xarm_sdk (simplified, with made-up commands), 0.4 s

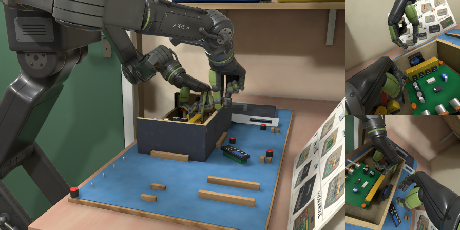R 501 -139 137, 0 0 -100, 26 96 0, 24, tips 15 28 124, 24 66 126, 7 66 125, -10 40 66, -21 39 60. L 440 -54 70, 18 -30 -94, -95 19 -25, 0, tips 21 -44 81, 17 -49 125, 6 -44 75, -10 -40 66, -22 -38 60. Base. Camera 532 -1081 390, -16 94 -29, 99 16 -1
right.set_servo_cartesian([500.7, -139.2, 136.6, 179.8, 0.2, 164.7])
right.set_gripper_position(209)
right.move_thumb(14.7, 27.6, 124.4)
right.move_index(24.1, 66.3, 125.8)
right.move_middle(6.6, 66.0, 124.9)
right.move_ring(-10.2, 39.9, 66.0)
right.move_little(-21.5, 39.3, 59.5)
left.set_servo_cartesian([440.3, -54.0, 69.7, -165.3, -14.7, -105.1])
left.set_gripper_position(0)
left.move_thumb(21.0, -43.9, 80.6)
left.move_index(17.1, -48.5, 124.7)
left.move_middle(5.7, -43.6, 74.7)
left.move_ring(-10.0, -39.9, 66.4)
left.move_little(-22.1, -38.4, 60.2)
base.move(0.0, 0.0, 0.0)

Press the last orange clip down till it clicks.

right.set_servo_cartesian([501.4, -139.2, 136.4, 179.8, 0.1, 164.7])
right.set_gripper_position(212)
right.move_thumb(14.9, 27.9, 124.4)
right.move_index(24.0, 66.4, 125.9)
right.move_middle(6.6, 66.1, 124.9)
right.move_ring(-9.8, 40.0, 65.5)
right.move_little(-21.2, 39.3, 59.5)
left.set_servo_cartesian([435.8, -49.4, 46.8, -167.7, -13.5, -104.3])
left.move_thumb(20.9, -44.0, 80.6)
left.move_index(16.8, -48.2, 124.1)
left.move_middle(5.7, -43.6, 74.6)
left.move_ring(-10.1, -39.9, 66.2)
left.move_little(-22.0, -38.4, 60.1)
base.move(-0.1, 0.0, 0.0)
